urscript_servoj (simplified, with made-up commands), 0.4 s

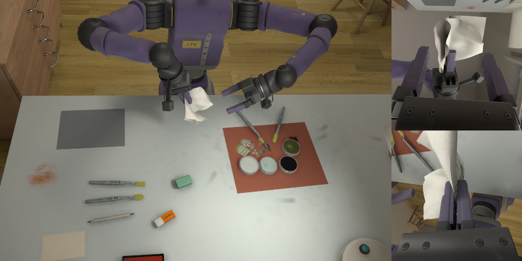R joints 117 46 -89 108 -67 75 68, 371 -60 182, 8 41 -91, -7 -91 -42, 2. L joints 128 62 -122 115 -26 37 106, 368 65 169, 11 -86 -50, 99 6 11, 62. Torso joints 243. Camera 983 -156 958, -54 12 -83, 8 99 9
right: servoj([2.0494, 0.8059, -1.5569, 1.8864, -1.1626, 1.3140, 1.1911])
right: rq_move(248)
left: servoj([2.2386, 1.0810, -2.1310, 2.0072, -0.4562, 0.6495, 1.8517])
left: rq_move(23)
set_torso([0.243])

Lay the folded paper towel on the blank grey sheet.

right: servoj([2.0062, 0.8083, -1.5012, 1.8924, -1.1846, 1.3424, 0.8101])
right: rq_move(255)
left: servoj([2.1254, 0.7825, -2.0275, 1.4496, -0.3204, 1.2110, 1.6944])
left: rq_move(1)
